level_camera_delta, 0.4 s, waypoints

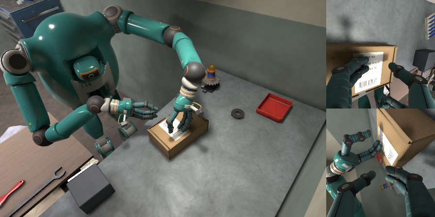R -103 639 592, 96 28 0, -27 93 25, 21, tips 0 -20 145, 12 18 146, -12 18 146. L -17 658 511, -34 88 -32, -68 -47 -56, 44, tips 0 26 146, 12 -34 148, -12 -34 148. Base. Camera 1614, -7 72 69, 99 10 0

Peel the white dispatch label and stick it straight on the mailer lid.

R448472449499500501523t500489500i500511500m500511500 L478513523500500500491t500500500i500509498m500508499 B500500500
